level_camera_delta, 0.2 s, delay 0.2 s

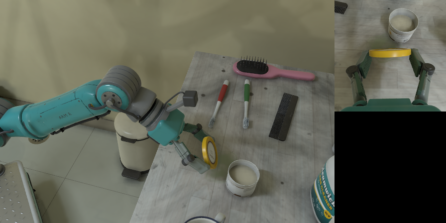R 85 573 432, 77 58 -26, -24 -12 -96, 71. Camera 619, 0 72 70, 100 0 0

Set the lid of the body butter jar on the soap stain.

R505514500512504496490
